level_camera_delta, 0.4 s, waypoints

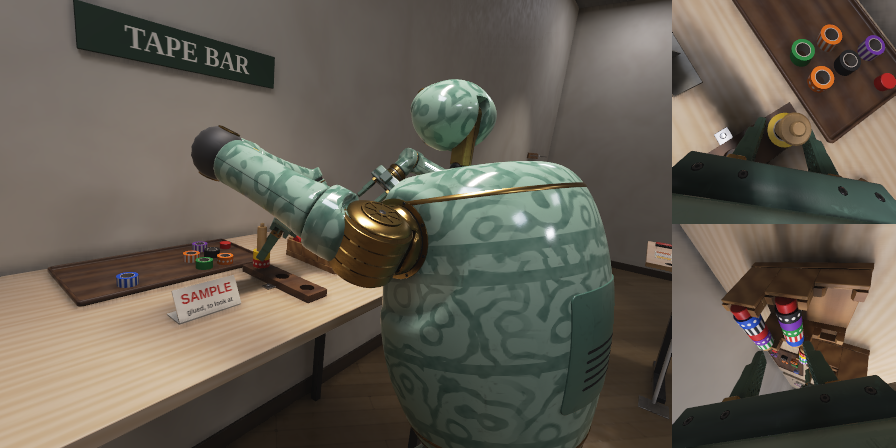R 122 189 1251, -70 68 -20, 66 53 -53, 52. L -161 287 876, -50 86 -4, -7 0 100, 50. Base. Camera 345, 2 22 97, 100 -8 0

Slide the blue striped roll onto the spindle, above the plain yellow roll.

R500500500 L501482500500500500500 B500500500
